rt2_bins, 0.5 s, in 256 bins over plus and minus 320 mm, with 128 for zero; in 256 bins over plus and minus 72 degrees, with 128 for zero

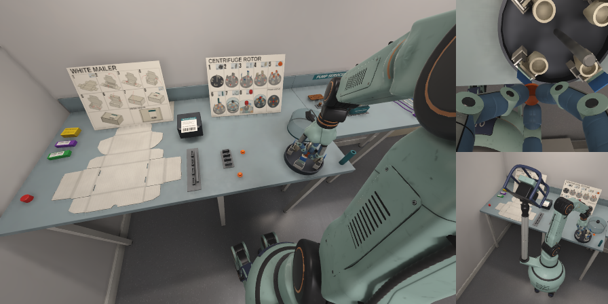R 292 -217 1002, -4 -5 -100, -61 -79 6, 9, tips 0 -12 145, 11 6 146, -12 7 147. Base. Head -17 53. Camera 45 188 1477, 57 -18 -80, -29 -96 0

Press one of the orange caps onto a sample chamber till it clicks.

0 128 104 120 126 129 129 255 128 128 128 127 128 127 128 128 127 128 128 128 128 128
